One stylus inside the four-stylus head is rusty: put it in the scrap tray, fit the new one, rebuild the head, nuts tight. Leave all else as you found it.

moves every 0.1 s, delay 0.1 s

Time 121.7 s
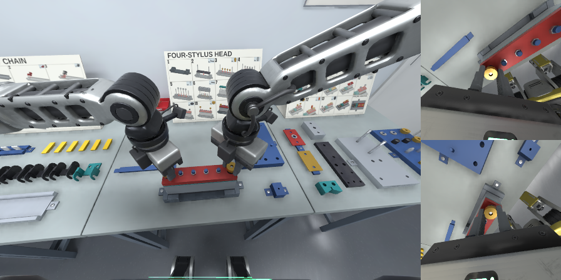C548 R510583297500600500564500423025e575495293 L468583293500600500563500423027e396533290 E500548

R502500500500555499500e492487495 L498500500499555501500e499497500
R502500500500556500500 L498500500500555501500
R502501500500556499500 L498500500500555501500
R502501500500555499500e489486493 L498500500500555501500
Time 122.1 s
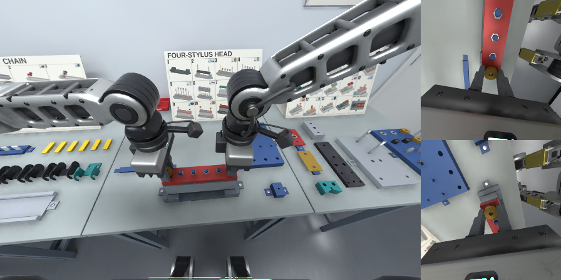C548 R510583297499600500485500401025e572490291 L468583293501600500485500401027e396533290 E500548

R502500499500555499500 L498500501500555501500
R502500499500555500500 L498500501500555501500
R501500499500555500500e486484492 L498500501500555501500e499497500
R501500499499555500500 L498500501500555501500
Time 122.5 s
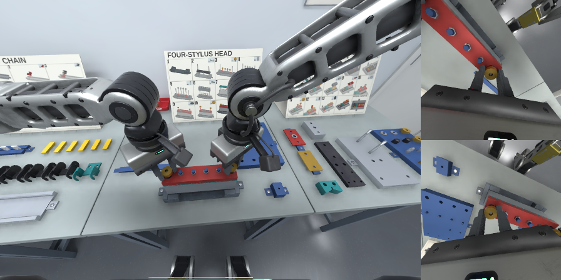C548 R510583297499600501417500444025e567484288 L468583293500600500417500444027e396533290 E500548

R501500499499556500500 L499500501500555500500
R501501499499556500500 L499500501500555500500
R501501499500555500500e479484487 L499500501501555500500
R501501499500555500500 L499500501501555500500
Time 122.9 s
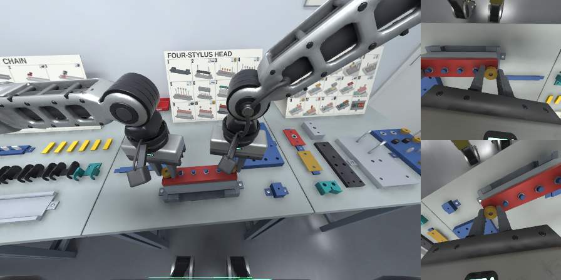C548 R510583297500600500403500525025e561478284 L468583293500600499403500524027e396533290 E500548

R500501499499555500500 L499500501500555500500
R500501499500551500500 L500500501500551500500e499496500
R500500499500532500500 L500500501500532500500
L500500501500512500500
